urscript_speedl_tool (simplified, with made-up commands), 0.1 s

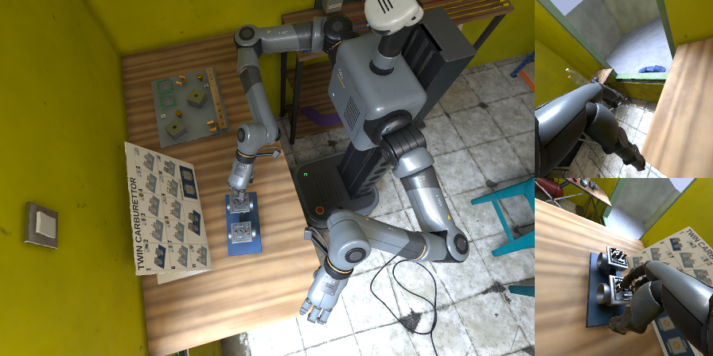R -107 952 356, -1 100 -1, -44 -1 -90, 37, tips 17 10 124, 27 83 125, 6 44 75, -13 41 67. L 98 826 23, -1 100 0, 39 0 92, 96, tips 17 13 122, 29 -106 123, 6 -107 125, -18 -107 121. Base. Camera 1064, -3 92 39, 100 3 0

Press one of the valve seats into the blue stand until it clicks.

right: speedl(in_tool([0.002, -0.004, 0.013, 0.00, 0.00, 0.00]), a=5)
right: rq_move(155)
right: set_thumb([0.000, 0.000, 0.000])
right: set_index([0.000, 0.000, 0.000])
right: set_middle([0.000, 0.000, 0.000])
right: set_ring([0.000, 0.000, 0.000])
left: speedl(in_tool([0.000, 0.000, 0.000, 0.00, 0.00, 0.00]), a=5)
left: rq_move(0)
left: set_thumb([0.000, 0.000, 0.000])
left: set_index([0.000, 0.000, 0.000])
left: set_middle([0.000, 0.000, 0.000])
left: set_ring([0.000, 0.000, 0.000])
set_base([0.000, 0.000, 0.00])
